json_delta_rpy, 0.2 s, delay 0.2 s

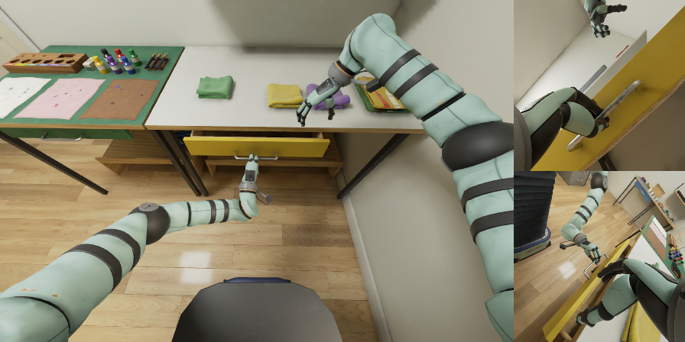R 628 -179 871, 0 -22 -98, -6 97 -22, 68, tips 13 -1 104, 18 79 105, 4 80 105. L 623 8 690, 94 -8 -34, -34 3 -94, 0, tips 12 -36 103, 17 -40 103, 4 -35 102. Base. Head 0 41. Camera 222 0 1224, 53 0 -85, 0 -100 0

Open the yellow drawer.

{"left": {"position": {"x": -5.8, "y": 0.1, "z": 0.0}, "grip": 0.01}}
